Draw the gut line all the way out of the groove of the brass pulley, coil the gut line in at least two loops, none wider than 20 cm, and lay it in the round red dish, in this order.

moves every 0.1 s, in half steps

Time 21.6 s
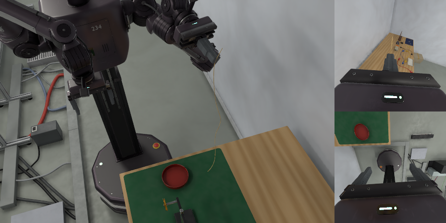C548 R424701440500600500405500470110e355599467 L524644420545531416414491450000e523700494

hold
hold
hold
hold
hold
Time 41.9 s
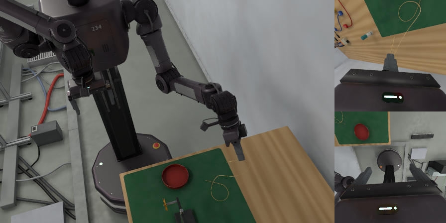C548 R424701440500600500405500470110e355599467 L547747407526583451531541586000e485734504

L485522510525558471500e522498507
L474526504521548479500e515496503
L464528495516528491500
L457532490514510501500
L454532487515508503500
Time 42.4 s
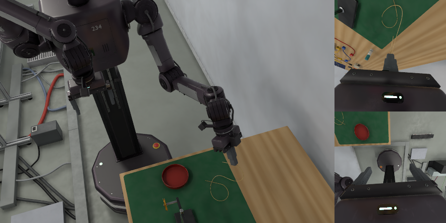C548 R424701440500600500405500470110e355599467 L539755407522588459565518574000e488733505

L454532487516514500500
L460532490515526495500
L468532493518538493500
L477530498519546489500
L485526505518552487500
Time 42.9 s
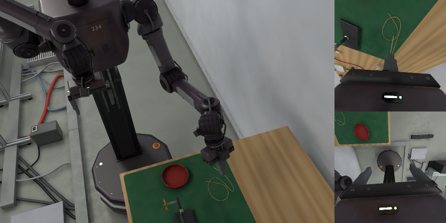C548 R424701440500600500405500470110e355599467 L530764404517593468582505558000e489731502

L496524511518558487500
L503524516518562484500
L509524519518566484500
L510522521518566487500
L506512513510542494500
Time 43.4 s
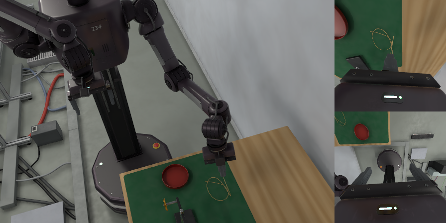C548 R424701440500600500405500470110e355599467 L531772408513596476599485495000e495728500

hold
hold
hold
hold
hold
L496496501
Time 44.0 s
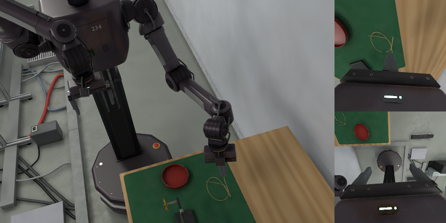C548 R424701440500600500405500470110e355599467 L532773409512596477598485489000e495728500

hold
hold
L497498503
hold
L497496500500502497500
L491490484502516496500
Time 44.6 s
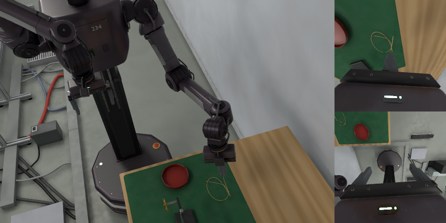C548 R424701440500600500405500470110e355599467 L531772408513596477598483487000e495728500

L484482466505532493500
L478476453508544491500
L473472447509550489500
L474474449508552488500
L476482454508554488500
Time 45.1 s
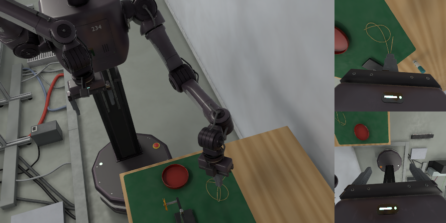C548 R424701440500600500405500470110e355599467 L525767394512597478580478444000e499718488

L484506479511558491500
L495530504512560492500
L501548520510562494500
L501554526510562494500
L501556528513562494500
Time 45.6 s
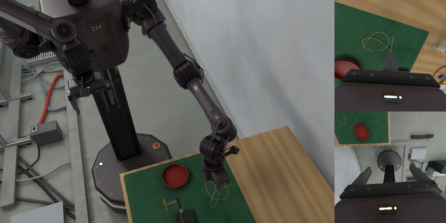C548 R424701440500600500405500470110e355599467 L525778396508598484533482407000e504711485

L501554528513562494500
L500546534513562497500
L500540545513562499500
L502534554513562499500
L500532558514562501500
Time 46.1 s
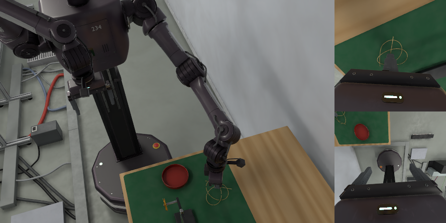C548 R424701440500600500405500470110e355599467 L526791408503600494473495404000e508709486

L499526551513554502500
L498518541510540502500
L498508523507522502500
hold
hold
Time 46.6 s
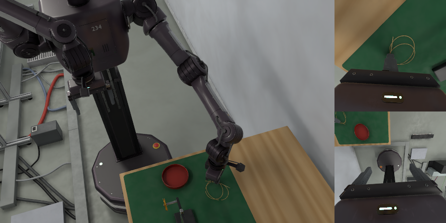C548 R424701440500600500405500470110e355599467 L526795414500600500450500414000e509708486

hold
L502504506
L507508508
L505506506
L500500503499500498512
hold
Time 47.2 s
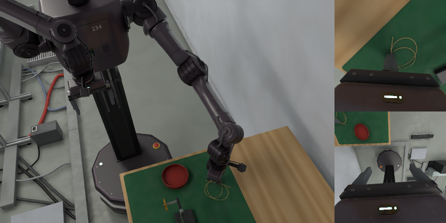C548 R424701440500600500405500470110e355599467 L528797415500600500450500413000e509709487

L497496503500500500500
hold
hold
L496498501
hold
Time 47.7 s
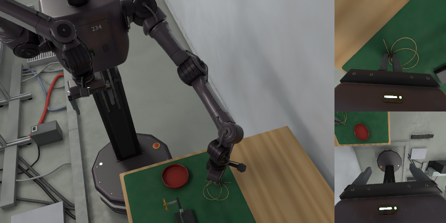C548 R424701440500600500405500470110e355599467 L527797415500600500450500413012e509708486

L494498500
hold
L496496501
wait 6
L498498504
hold
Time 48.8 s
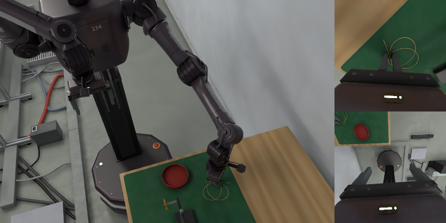C548 R424701440500600500405500470110e355599467 L527797414500600500450500413012e509708486

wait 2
L497500503
L497502503
L497502503
hold
L495500504500500500494
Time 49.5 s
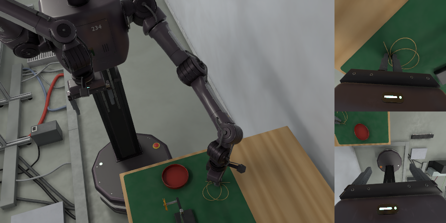C548 R424701440500600500405500470110e355599467 L527797414500600500450500413012e508708486

L495500504500500500494
L495500504500500500494
hold
L497500503500500500495
hold
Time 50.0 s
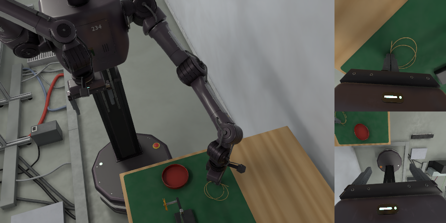C548 R424701440500600500405500470110e355599467 L527797414500600500450500413000e508708486

hold
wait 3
L494478502497496500500
L490452504496490501500
L478430506494472502500
L466418503490458504500
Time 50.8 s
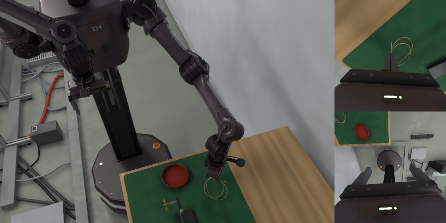C548 R424701440500600500405500470110e355599467 L525789414499600497460497409000e511710490

L474430491489466502500e525486513
L483462493493480501500e545448500
L491488511500486503500e547442499
L493492517501488504500e528464502
L494486511500490503500e511486501
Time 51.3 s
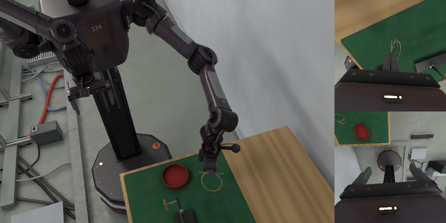C548 R424701440500600500405500470110e355599467 L521779415499600492480492402000e520702494

L490482506498490501500e506492500
L488480505497490503500
L489480502497490503500
L489484502498490501500
L491484502498488501500e504490499
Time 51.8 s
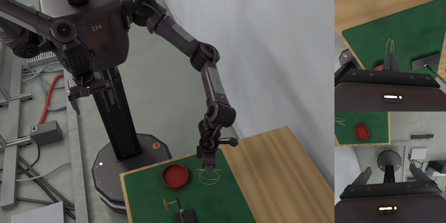C548 R424701440500600500405500470110e355599467 L518775415498599489490489401000e522702496

L485480505496484501500e510488502
L466464506491466502500e517486514
L440456510488450505500e523480517
L422468514487442506500e520478514
L412486518488440508500e511484506
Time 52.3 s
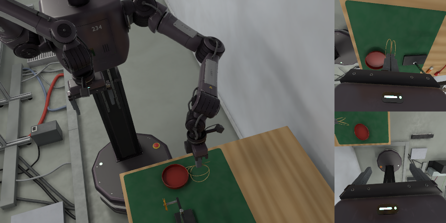C548 R424701440500600500405500470110e355599467 L509767417500598482521482404000e528697501

L409496518488442508500e505486496
L415500518490446506500e498488486
L434500515491458505500e494488481
L453500509493472504500e496490483
L474500507497486503500e495496488
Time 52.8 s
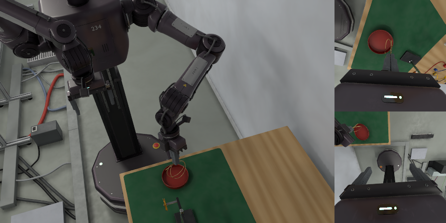C548 R424701440500600500405500470110e355599467 L487767421506596472565475428000e528693498

hold
hold
hold
hold
hold
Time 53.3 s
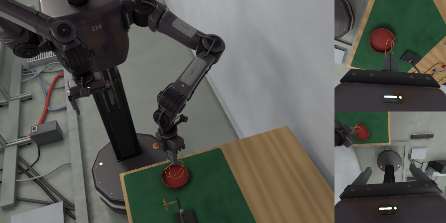C548 R424701440500600500405500470110e355598467 L486767421506596472566475429000e528693498

L500498500
L500500500
hold
hold
hold
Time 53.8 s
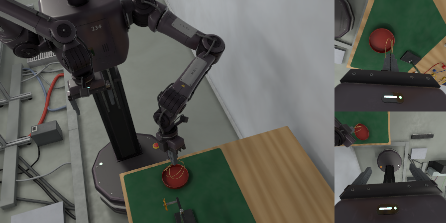C548 R424701440500600500405500470110e355598467 L486767421506596472566475429000e528693498

hold
hold
hold
hold
L498518504
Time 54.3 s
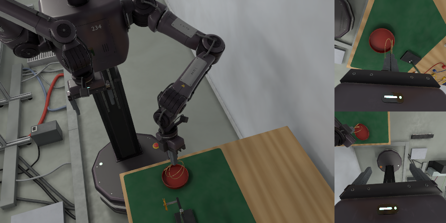C548 R424701440500600500405500470110e355598467 L486767421506596472566475429000e528693498

L499536508
L496544511501500502500
L491542511501500504500
L477532520505500512500
L467526529507500518500
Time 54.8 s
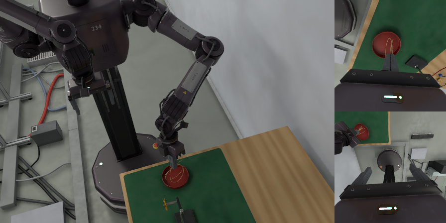C548 R424701440500600500405500470110e355598467 L484778424501597475567480428000e527698500

L469530522507502520500
L476540512506502522500
L487544503504500517500
L494546500501500510500
L497540500503500500500
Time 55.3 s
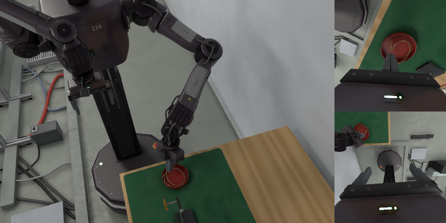C548 R424701440500600500405500470110e355598467 L479789427485597479568495427000e526702503

L501530504508500493500
L501518504509500489500
L501512504511500488500
L501506504511500488500
L501502504511498488500
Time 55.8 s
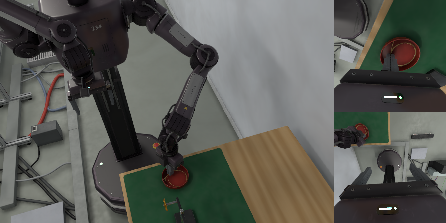C548 R424701440500600500405500470110e355598467 L480795427494599488568495427000e521704497

L501502504511498488500
L500502503509500489500
L500500503505500493500
hold
hold
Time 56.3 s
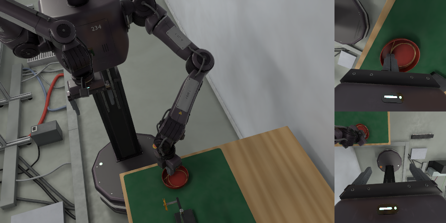C548 R424701440500600500405500470110e355598467 L480796428501600494568495427000e517704492

hold
L500500503505500496500
L500500503508500491500
L498500501509500489500
L498500501511498488500
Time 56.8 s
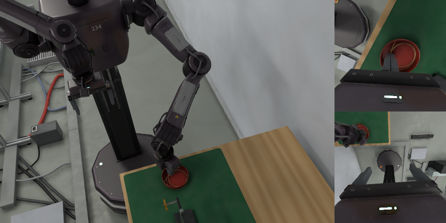C548 R424701440500600500405500470110e355598467 L480796428507600501568495427000e514704488

hold
L498498501
hold
hold
L498498501494500505500
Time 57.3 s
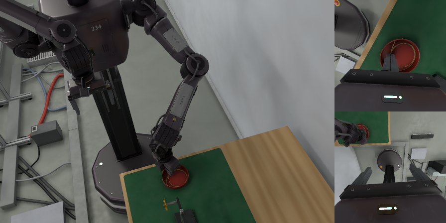C548 R424701440500600500405500470110e355598467 L480796428509600502568495427000e511704485

L497498500489502512500
L498498501491502511500
L500498503
hold
hold
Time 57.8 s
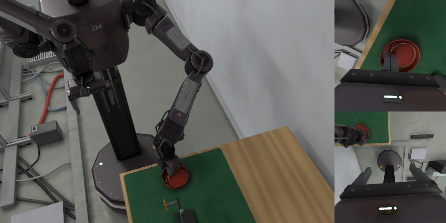C548 R424701440500600500405500470110e355598467 L480796428503600496568495427000e516705490

L496498498497500503500
L493498498492500507500
hold
hold
hold
hold
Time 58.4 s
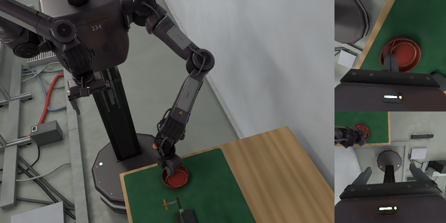C548 R424701440500600500405500470110e355598467 L480796428500600493568495427000e517705492

L497498500500500500520
L498498501
hold
hold
hold
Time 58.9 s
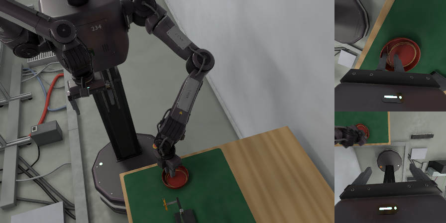C548 R424701440500600500405500470110e355598467 L480796427500600493568495427020e517705492

hold
hold
L498496501e500494494
L498494501e502492493
L498492501
L498492501
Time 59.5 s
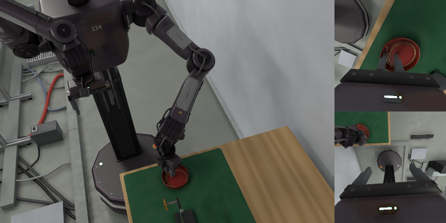C548 R424701440500600500405500470110e355599467 L480795427500600493568495427020e518704492

hold
L498496501
hold
hold
L501502502501500502500
L501504502503500503500
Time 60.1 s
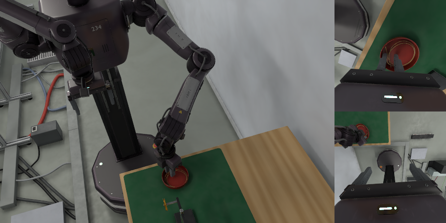C548 R424701440500600500405500470110e355599467 L480795427500600493568495427020e518703491

L500506500504500505500
L498506501
L498502501501500502500
hold
hold
